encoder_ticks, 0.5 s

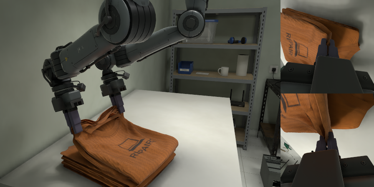R joints -4 -7 -14 74 -7 -91 -62, 293 -89 150, -35 4 -94, 93 -11 -35, 8. L joints 0 -3 -13 72 -7 -92 105, 318 137 150, -35 4 -94, 93 -10 -35, 7. Torso joints 781. Base. Camera -181 644 459, 44 -86 -26, -89 -46 1
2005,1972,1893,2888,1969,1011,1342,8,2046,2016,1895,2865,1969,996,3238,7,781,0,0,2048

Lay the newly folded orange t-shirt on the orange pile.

2064,1961,1919,2764,1964,1055,1329,5,2111,2002,1903,2728,1976,1039,3225,5,781,0,0,2048
